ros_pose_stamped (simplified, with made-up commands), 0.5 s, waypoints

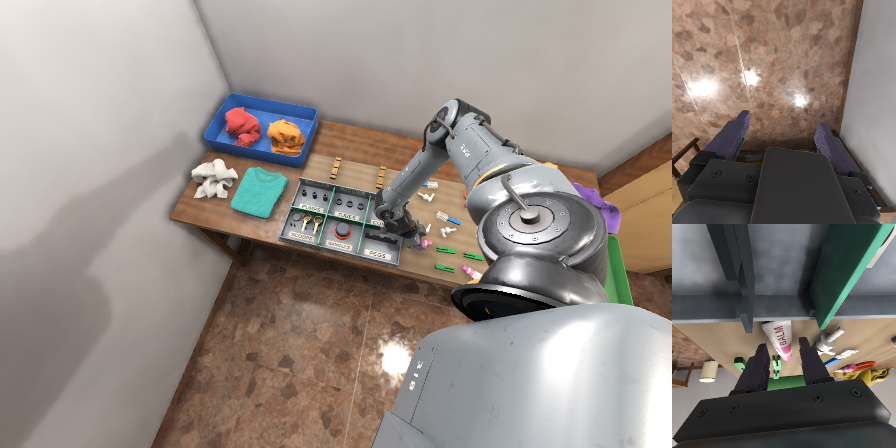R 84 -516 36, -51 -27 -82, 47 -88 0, 42. L 300 400 179, 0 0 -100, 100 0 0, 94. Base. Camera 190 -54 931, 21 -38 -90, -87 -48 0
right_pose: {position: {x: 0.0839, y: -0.5159, z: 0.0362}, orientation: {x: 0.924, y: 0.234, z: -0.295, w: 0.072}}
right_gripper: {position: 0.0420}
left_pose: {position: {x: 0.2999, y: 0.4000, z: 0.1791}, orientation: {x: 0.707, y: 0.707, z: 0.002, w: 0.000}}
left_gripper: {position: 0.0940}
base: {forward: 0.0000, left: 0.0000, turn_left: 0.000}

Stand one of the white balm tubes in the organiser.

right_pose: {position: {x: 0.0841, y: -0.5153, z: 0.0302}, orientation: {x: 0.924, y: 0.234, z: -0.292, w: 0.072}}
base: {forward: 0.0000, left: -0.0001, turn_left: 0.000}
